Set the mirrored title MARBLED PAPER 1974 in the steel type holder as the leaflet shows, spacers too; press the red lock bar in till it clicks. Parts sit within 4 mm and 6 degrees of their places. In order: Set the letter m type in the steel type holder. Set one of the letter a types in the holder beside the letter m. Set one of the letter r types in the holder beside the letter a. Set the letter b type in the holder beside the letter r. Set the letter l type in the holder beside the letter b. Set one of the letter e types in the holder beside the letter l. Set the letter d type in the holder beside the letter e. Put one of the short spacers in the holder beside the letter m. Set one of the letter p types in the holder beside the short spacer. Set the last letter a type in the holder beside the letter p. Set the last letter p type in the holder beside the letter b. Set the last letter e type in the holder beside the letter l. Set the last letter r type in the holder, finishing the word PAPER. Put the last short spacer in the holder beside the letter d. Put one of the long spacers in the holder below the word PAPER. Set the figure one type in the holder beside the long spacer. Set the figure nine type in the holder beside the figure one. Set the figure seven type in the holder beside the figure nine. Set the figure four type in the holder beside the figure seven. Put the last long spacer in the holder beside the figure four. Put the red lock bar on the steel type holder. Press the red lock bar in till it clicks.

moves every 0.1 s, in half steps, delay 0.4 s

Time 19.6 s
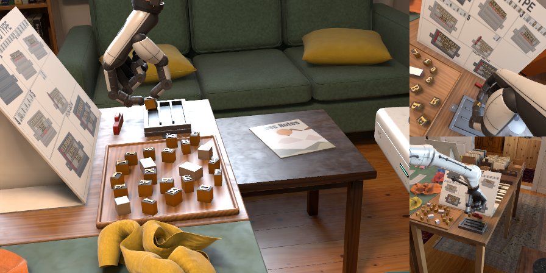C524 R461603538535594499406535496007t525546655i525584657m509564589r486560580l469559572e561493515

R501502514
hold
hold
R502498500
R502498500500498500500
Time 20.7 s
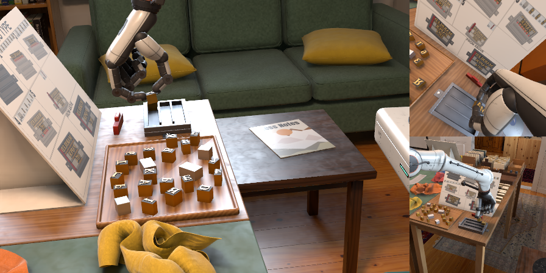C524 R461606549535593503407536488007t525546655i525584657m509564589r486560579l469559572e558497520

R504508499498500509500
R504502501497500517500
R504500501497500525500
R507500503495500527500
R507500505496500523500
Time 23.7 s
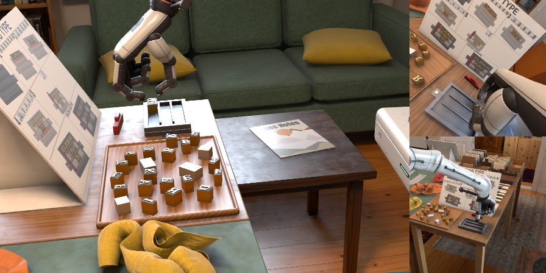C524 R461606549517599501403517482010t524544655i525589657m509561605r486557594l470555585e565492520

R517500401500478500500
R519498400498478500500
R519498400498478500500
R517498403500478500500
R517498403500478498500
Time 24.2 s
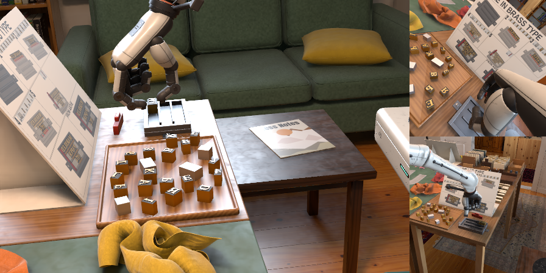C524 R464604527516599506408517465010t524544655i525589657m509561605r486557594l470556585e570487512

R519498402498478500500
R518498405498478500500
R517498403498478500500
R518498405498478500500
R520500404498478500500
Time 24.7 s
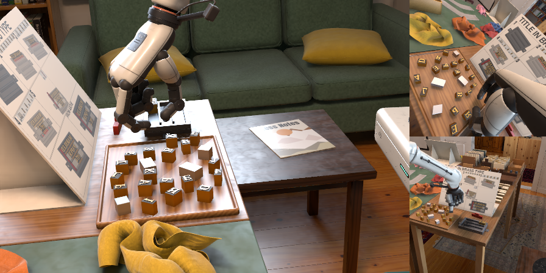C524 R468604500515598510417518447010t524544655i525589657m509561605r486557594l470556585e573485504

R518502407498478500500
R516508415498480498500
R512514428498484498500
R509516445496488501500
R509514462496492501500
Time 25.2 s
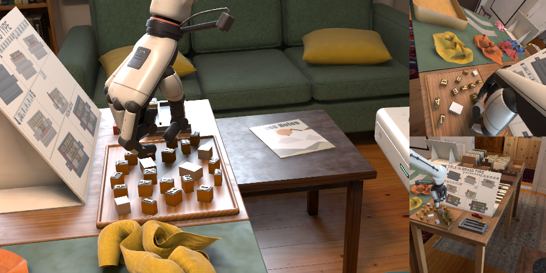C524 R473604473511598513431518430010t524544655i525589657m509561605r486557594l470556585e574484497

R505510476498496500500
R504506487498498500500
hold
hold
hold
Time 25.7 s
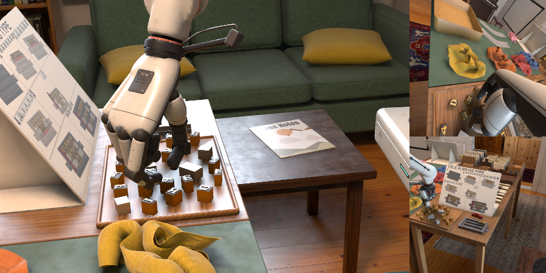C524 R476608454510598515442518421010t524544655i525589657m509561605r486557594l470556585e571486491

hold
hold
hold
hold
R515502493
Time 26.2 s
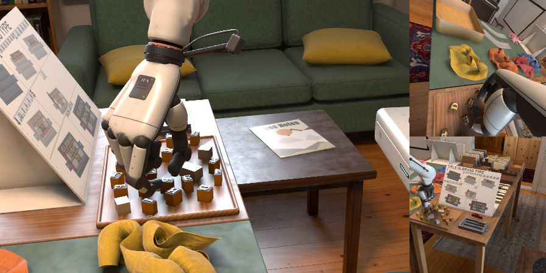C524 R476609453510599514442517420010t524544655i525589657m509561605r486557594l470556585e571486491

R525506483500498500500
R520514486
R509520496
R504520501
R502512502t500503500i500497500
R502506502t500505500i501495500
Ri501494500
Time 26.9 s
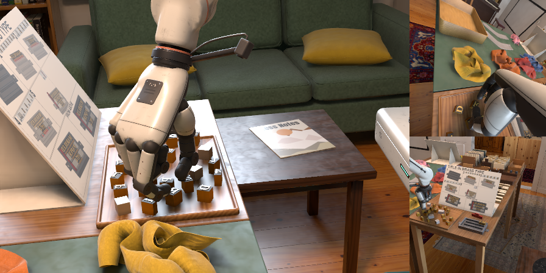C524 R479611450510599514443517420010t524544655i525589657m509561605r486557594l470556585e572486490

Rt500499499i500498499
Rt500501498i500497498m500501500r500500499l500500499
Rt501504497i501495497m500500496r500500496l501500496
R502494502t501507497i501493497m500500495
R502480502r500500496l501501496
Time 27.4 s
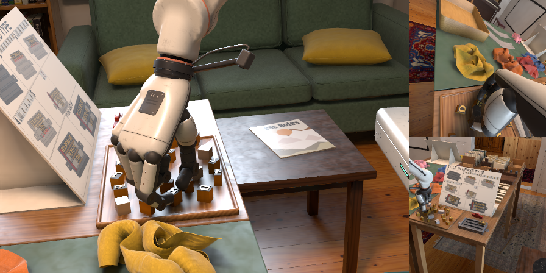C524 R479614450510599514443517420005t524547655i525586658m509561605r486557594l470556585e571486489

R500464502500502500500t500508498i501493497m500500495r500500496l501501496
R499454506500508500500m500500496r500500496
R499454515502516500500m500500496r500501496l500501497
R495464527502530498500t501507497i502492496m500500496r499501496l500501497
R491478538504542497500
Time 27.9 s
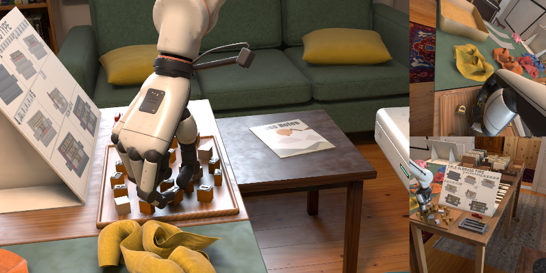C524 R479612450510599514443517420005t525547654i525585657m509561600r486557589l470556580e572485490

R489488549503554495500m500500496r499501496l500501497
R489494555503562495500m500501496l500501497
R487496558503564495500
R487498560503566495500m500502498r500502498l500501498
R489500559503566495500
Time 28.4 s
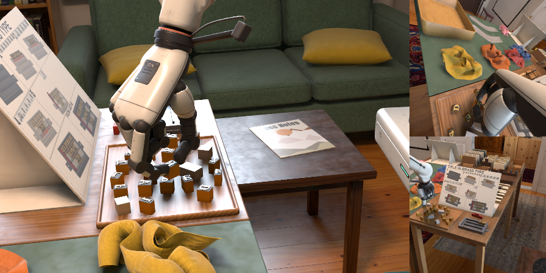C524 R478603455514598512427519434005t525547655i526585657m509562594r486558584l470558576e578483492

R489498559503566495500
R488498564503568495500
R488500564503568495500
R490500563503568495500
R490498563501568496500
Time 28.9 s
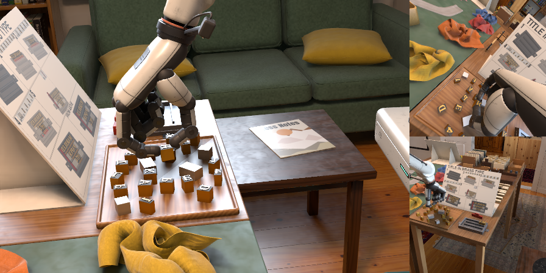C524 R475603470524597500404524488006t525547655i526585657m509564590r486560580l469559572e580482494

R492498563501566496500
R492500561501566496500
R492500563499568496500
R494500562500568498500
R496500562500568498500
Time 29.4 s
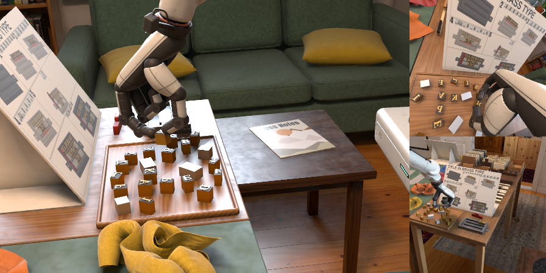C524 R472603488523596481421529554006t525547655i526585657m509564589r486560580l469559572e577483496

R495500558500568498500
R493500558498570498500
R495500558498568498500
R495500558500568498500
R495500556500568498500
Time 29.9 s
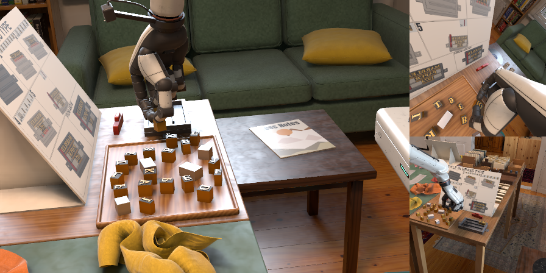C524 R469603504508594468470533590006t525547655i526585657m509564589r486560580l469559572e571486498

R495500556498568498500
R495500556498566500500
R495498554500566500500
R494498552500568500500
R494500552500568500500
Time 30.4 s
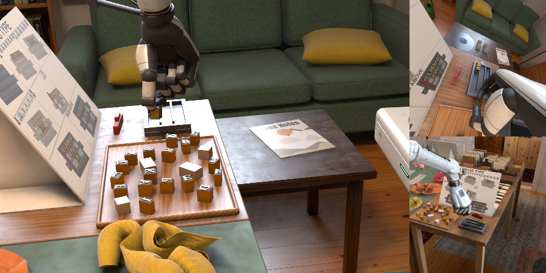C524 R466603518488594467525535590006t525547655i526585657m509564589r486560580l469559572e565489502

R494502552498568500500
R493506546498560500500
R494508540500550500500
R494510532500540500500
R497508525500530500500
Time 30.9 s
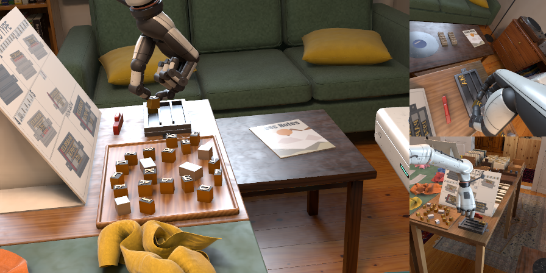C524 R463603533470593480575536556006t525547655i526585657m509564589r486560580l469559572e557495508

R499506516500520502500
R502502508500510502500
hold
R500498500
R500498500500500500500
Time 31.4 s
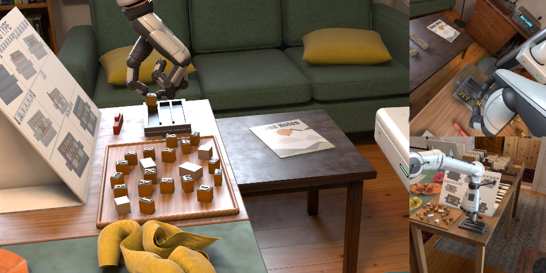C524 R461605545465593495592536517006t525547655i526585657m509564589r486560580l469559572e550502514

hold
hold
hold
hold
R502498498
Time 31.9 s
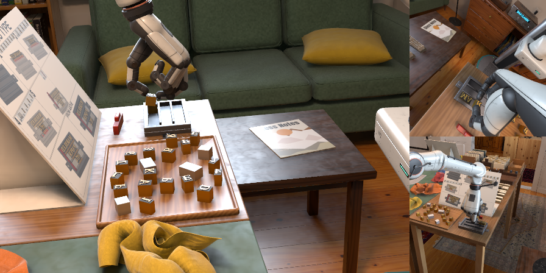C524 R461606546464593497592536512006t525547655i526585657m509564589r486560580l469559572e549503514

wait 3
R504508499
R506516499500502500500
R506520501
R504516501
R502508502500500492500
R500502500503500483500
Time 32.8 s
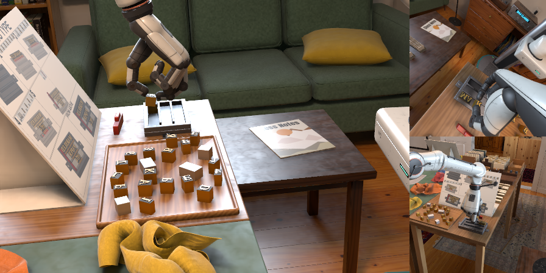C524 R461607545464593497592536512006t525547655i526585657m509564589r486560580l469559572e549503514

R496500501504500477500
R494502501505500473500
R492504502504500477500
R495506503502500487500
R500506508500500500500t501508496i500493497m500500499r500501499
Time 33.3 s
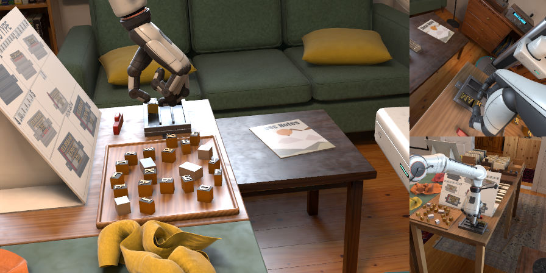C524 R462610546470595498595530512006t525547655i526585657m509564589r486560580l469559572e546507515

R502506510499500506500t501506497i500495498
R503504505501500506500t500502499i500498499m500501500
Rt500499500i501500500m500500501r500499500
Rt500498500i500501500
Rt500497500i500503500
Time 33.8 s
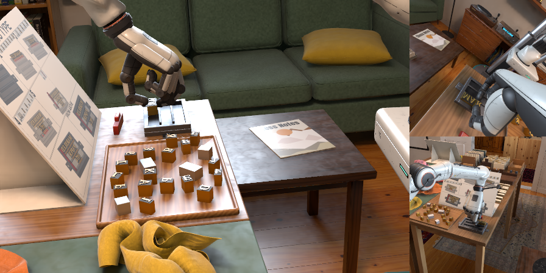C524 R461612547485599499598515512006t525547655i526585657m509564589r486560580l469559572e537519516

Rt500497500
Ri500502500
Rm500498507r500497504l501498505
Rm500498510r500498509
Rm500498511r500499507l501497508
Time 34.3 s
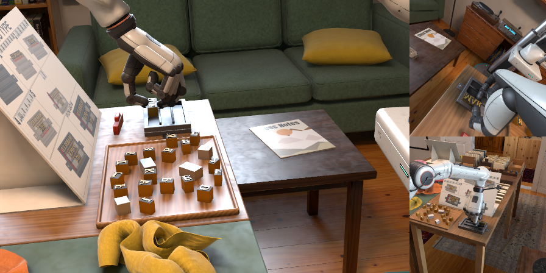C524 R461613548482598500598518512008t525546655i525587657m509564590r486560580l469559572e538518516

Rt500501500m500500508r500500504l500499505
Rm500500506r500500503l500500504
Rl500500502
R502494500r500500503l500500502
R502482500r500500503l501500502
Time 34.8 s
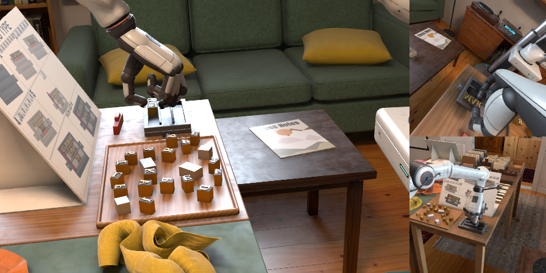C524 R461613548482598500598518512010t525544655i525589657m509561601r486558587l470556579e538518516

R502470500r500500503l501500502
R504468491500502500500r500500503
R506474478500504498500l500499501
R508480458499508496500
R511486441499514496500
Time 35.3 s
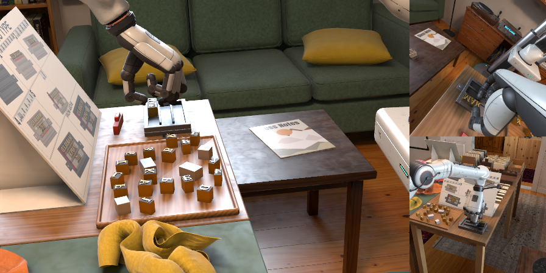C524 R461610548482598500598518512009t525544655i525589657m509561605r486557592l469556583e538517516

R515492424499518494500
R517496413499518494500
R518496409499520494500
R520498408497520495500
R518498409497520496500
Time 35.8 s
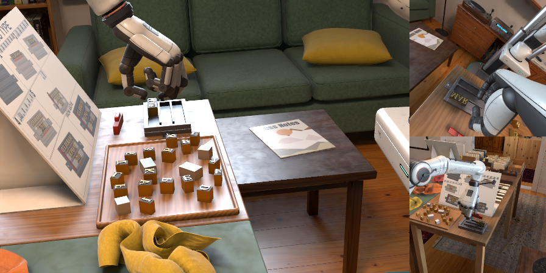C524 R463605537484599501599516504009t525544655i525589657m509561605r486557594l469556584e539515512

R518500409497520496500
R518500409495520497500
R519504411496520499500
R516508419498518498500
R515512432498516498500
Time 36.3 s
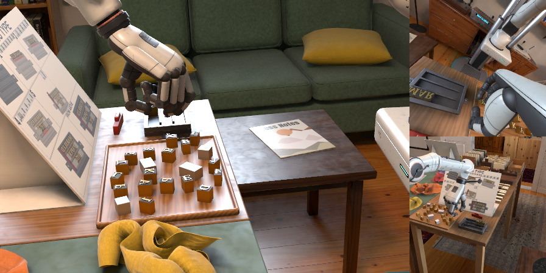C524 R467605512489599503598511485009t525544655i525589657m509561605r486557594l469556584e541512504

R512516449496512501500
R509516464496508501500
R506510478
R504504489498502500500
R502500498
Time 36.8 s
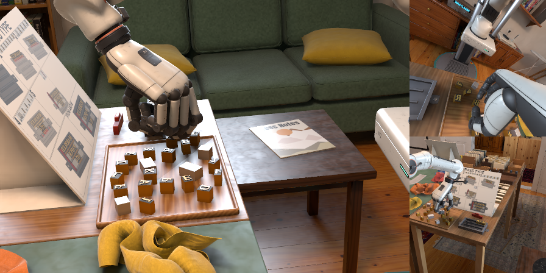C524 R472608489492600504594509468009t525544655i525589657m509561605r486557594l469556584e542509496

hold
hold
hold
R507502515
R514506528
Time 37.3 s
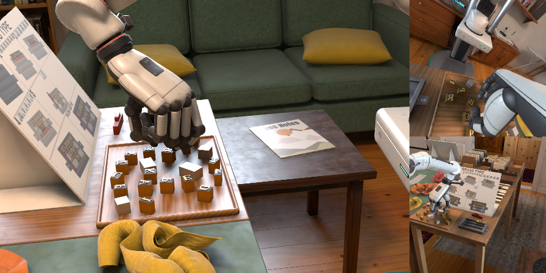C524 R472610486492600503593509466009t525544655i525589657m509561605r486557594l469556584e542509495

R513512524498498500500
R506516511
R503516504
R502512502t500503500i500497500
Rt500505500i500494500
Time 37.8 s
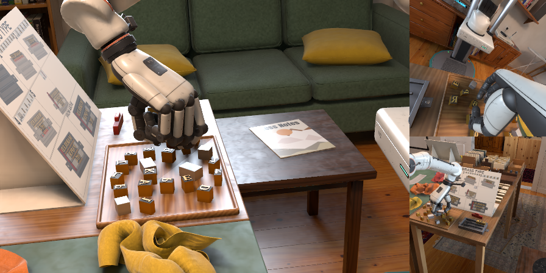C524 R474611489491600503594509466009t525544655i525589657m509561605r486557594l469556584e543508496

hold
Rt500498500i500499499
Rt500501499i501497498m500500499r500500499
Rt500504498i501494497m500500496r500500496l501501496
R502498502t500507498i501493497m500499495
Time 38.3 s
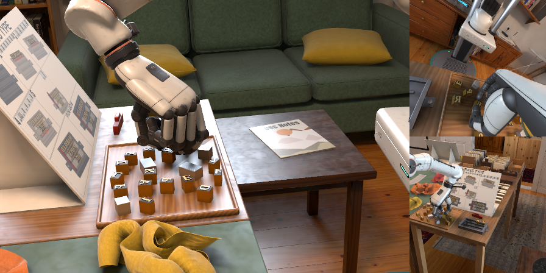C524 R474614490491600502594509466005t525547655i525586657m509561605r486557594l469556584e543509497

R502482502m500500495r500500496
R500466502t501508497i501492497m500500495r499500496l501501497
R501454504500494502500m500500495r499500496l501501497
R501456506502486502500m500500496r500501496l501501497
R498464513502472502500m500500496r500501496l500501497
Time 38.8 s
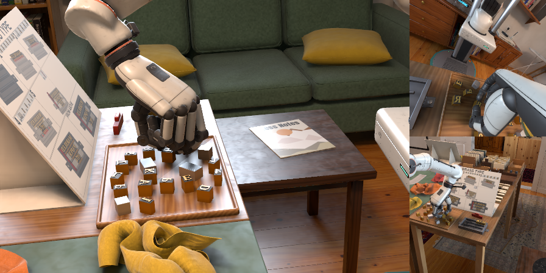C524 R474614490491600502594509466005t524547655i525585657m509561601r486557590l470556581e543508497

R498478521502460502500m500500496r500501496l500500497
R497488527501450504500m500501496r500501496l500501497
R496494529501442506500
R494498532501438506500m500502498r499501497l500501498
R496500531501438506500
